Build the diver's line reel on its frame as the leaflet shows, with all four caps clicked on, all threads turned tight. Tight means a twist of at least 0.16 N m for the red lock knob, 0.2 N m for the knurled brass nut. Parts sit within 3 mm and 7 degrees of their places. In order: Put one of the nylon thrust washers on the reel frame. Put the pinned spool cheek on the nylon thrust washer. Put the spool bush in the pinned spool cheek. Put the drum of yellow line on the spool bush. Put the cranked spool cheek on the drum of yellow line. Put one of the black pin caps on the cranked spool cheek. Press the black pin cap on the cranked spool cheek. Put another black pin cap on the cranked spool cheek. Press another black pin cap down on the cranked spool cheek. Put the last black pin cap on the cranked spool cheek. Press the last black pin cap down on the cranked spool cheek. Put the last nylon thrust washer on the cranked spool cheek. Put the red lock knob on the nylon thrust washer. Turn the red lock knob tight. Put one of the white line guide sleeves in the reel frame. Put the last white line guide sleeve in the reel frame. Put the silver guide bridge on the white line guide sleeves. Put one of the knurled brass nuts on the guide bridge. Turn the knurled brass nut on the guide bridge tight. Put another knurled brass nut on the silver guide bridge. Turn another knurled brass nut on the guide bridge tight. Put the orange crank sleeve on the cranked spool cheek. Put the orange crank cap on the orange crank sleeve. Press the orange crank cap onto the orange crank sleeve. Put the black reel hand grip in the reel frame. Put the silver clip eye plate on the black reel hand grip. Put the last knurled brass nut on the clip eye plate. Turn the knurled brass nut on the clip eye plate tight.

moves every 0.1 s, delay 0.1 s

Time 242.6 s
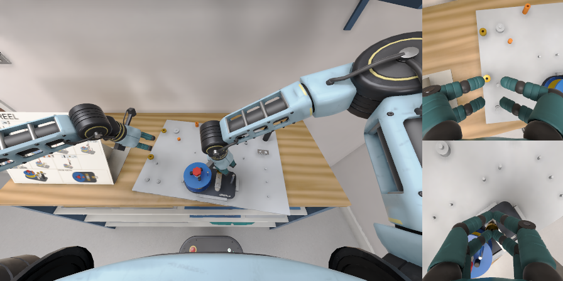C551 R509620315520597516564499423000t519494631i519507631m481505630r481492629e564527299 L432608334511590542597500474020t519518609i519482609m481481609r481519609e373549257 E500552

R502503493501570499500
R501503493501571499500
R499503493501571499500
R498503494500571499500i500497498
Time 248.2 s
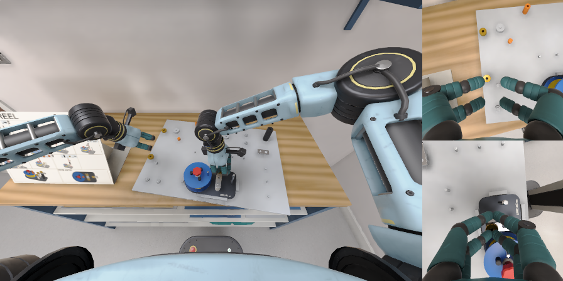C551 R510620311523597487453499412000t519494630i519507630m481505629r481492629e563532301 L432608334511590542597500474020t519518609i519482609m481481609r481519609e373549256 E500552

R497503495500566499500
R498503497500547499500
hold
hold
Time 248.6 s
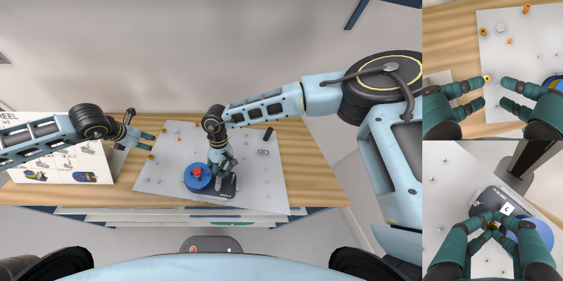C551 R508620310512596476411500454000t519494630i519507630m481505629r481492629e566532301 L432608334511590542597500474020t519518609i519482609m481481609r481519609e373549256 E500552

hold
hold
R504499501500477500500
R506495503500453500500
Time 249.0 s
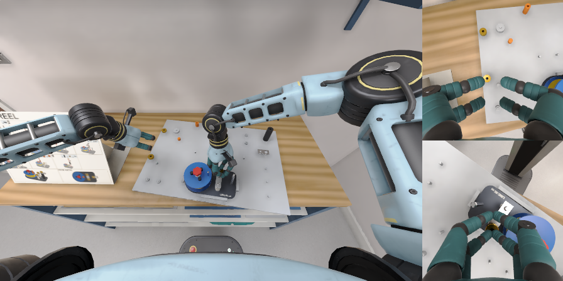C551 R508620310513597477413499450000t519494630i519507630m481505630r481492630e566532301 L432608334511590542597500474020t519518609i519482609m481481609r481519609e373549257 E500552

R506494504500435500500r500501499
R505496504500431499500m500498499
R503498504501431499500e491493499
R502499505501431500500
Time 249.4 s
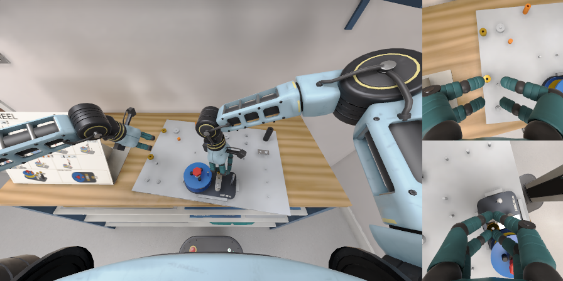C551 R510619311525596491467499405000t519494630i519507630m481505630r481491630e564532300 L432608334511590542597500474020t519518609i519482609m481481609r481519609e373549256 E500552

R501499506501431500500m500498499
R499500506500430500500
R498500505500430500500
R496500504500431500500r500503499e514493496
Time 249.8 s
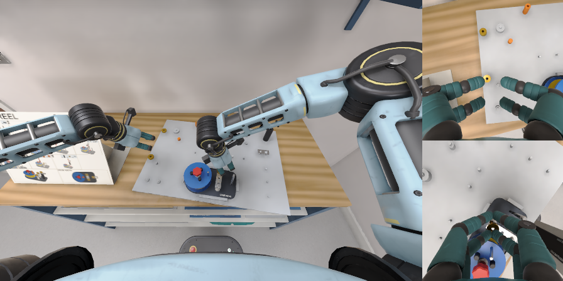C551 R510619314523597513551500414000t519494630i519507630m481505630r481491629e564530300 L432608334511590542597500474020t519518609i519482609m481481609r481519609e373549256 E500552

R495499503501431500500e517493495
R494499501501431500500m500497499e521496495
R495499500500431501500e525498494
R495500499500431501500e527500493
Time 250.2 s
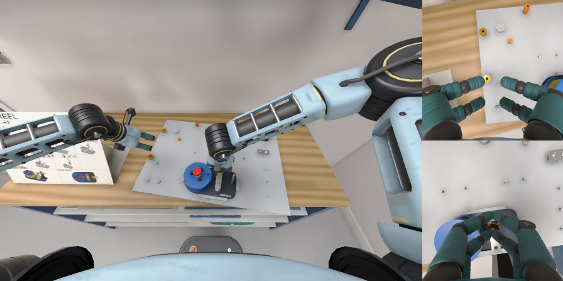C551 R507619316502596526600500493000t519494630i519507630m481505630r481491629e572528298 L432608334512590542597500474020t519518609i519482609m481481609r481519609e373549256 E500552

R495500498500431501500e527502493
R495500496500430500500e525505494
R496499495500430500500e523508495
R497499494500430501500e521512496
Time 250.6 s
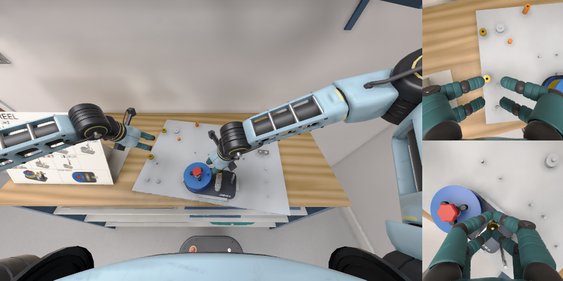C551 R504619315484597520578500563000t519494630i519507630m481505630r481491629e578528296 L432608334512590542597500474020t519518609i519482609m481481609r481519609e373549256 E500552

R498499493500431501500
R499500493500431501500
R500502493500430501500
R502504493500438501500
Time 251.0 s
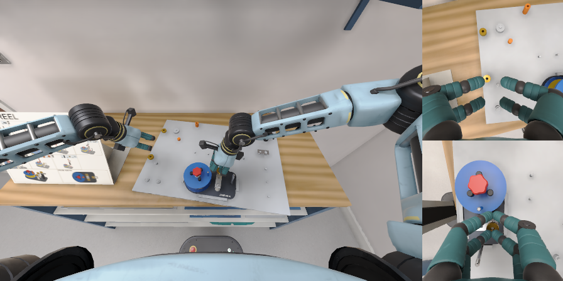C551 R503619313474597501504500600000t519494630i519507630m481505630r481491629e584533295 L432609334511590542597500474020t519518609i519482609m481481609r481519609e373549256 E500552

R501506497500478501500e498510503
R500507501500523500500m500497499e497494500
R500505504500555500500r500504499e496483498
R502504504500567500500
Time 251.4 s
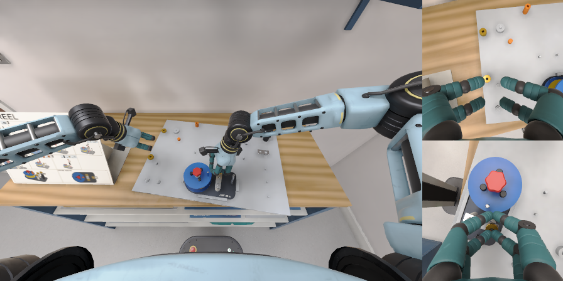C551 R503621312474596496487500599000t519494630i519507630m481504629r481491629e585537296 L432609334511590542597500474020t519518609i519482609m481481609r481519609e373549256 E500552

R503504504500570501500r500503500
R504504504500571501500i500496498
R505504503500571501500
R506504502500571501500e477495506
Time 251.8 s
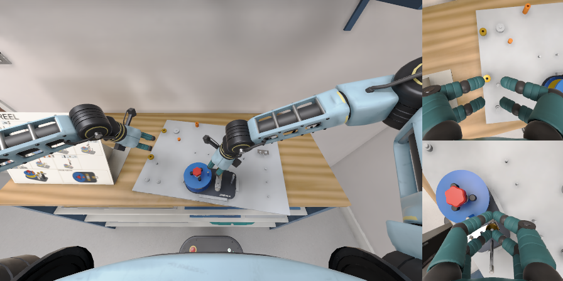C551 R504621316482597519574500568000t519494630i519507630m481505630r481492630e580530296 L432609334511590542597500474020t519518609i519482609m481481609r481519609e373549256 E500552

R507504501500570500500
R507504500501570500500
R507504499501571500500
R507504497501571500500m500497499e474505507
